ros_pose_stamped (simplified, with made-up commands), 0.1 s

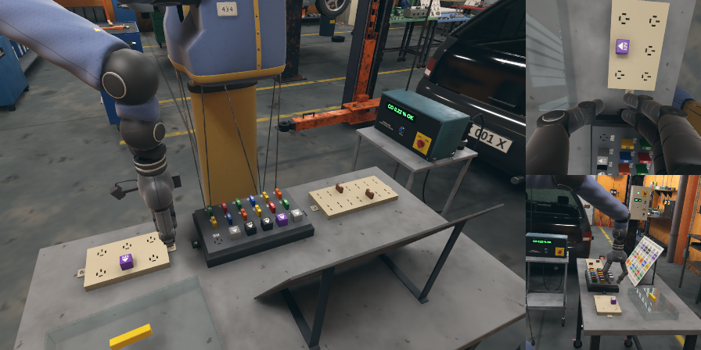R 704 -405 108, -1 0 -100, -100 3 1, 30, tips 0 -27 177, 15 25 178, -15 26 178. Base. Camera 1257 -404 620, -75 33 -57, 40 92 0
pose: {position: {x: 0.7040, y: -0.4052, z: 0.1083}, orientation: {x: 0.698, y: -0.716, z: -0.003, w: 0.005}}
gripper: {position: 0.0296}
thumb: {thumb_x: 0.0000, thumb_y: -0.0266, thumb_z: 0.1766}
index: {index_x: 0.0152, index_y: 0.0254, index_z: 0.1778}
middle: {middle_x: -0.0152, middle_y: 0.0255, middle_z: 0.1780}
base: {forward: 0.0000, left: 0.0000, turn_left: 0.000}

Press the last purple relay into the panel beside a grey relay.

pose: {position: {x: 0.6963, y: -0.4569, z: 0.1078}, orientation: {x: 0.698, y: -0.716, z: 0.001, w: 0.001}}
gripper: {position: 0.0298}
thumb: {thumb_x: 0.0000, thumb_y: -0.0267, thumb_z: 0.1765}
index: {index_x: 0.0152, index_y: 0.0256, index_z: 0.1777}
middle: {middle_x: -0.0152, middle_y: 0.0257, middle_z: 0.1779}
